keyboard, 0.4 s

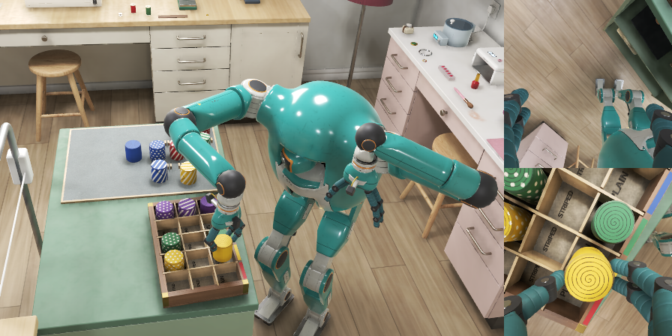R -18 1138 1072, -7 99 10, 71 -2 70, 47, tips 0 -32 145, 12 32 146, -12 32 147. L 327 995 1076, 0 100 1, -83 -1 55, 126, tips 0 75 145, 12 -74 147, -12 -74 147. Base. Camera 1242, 4 63 78, 100 -6 0

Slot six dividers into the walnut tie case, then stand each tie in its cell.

R> f30 x15
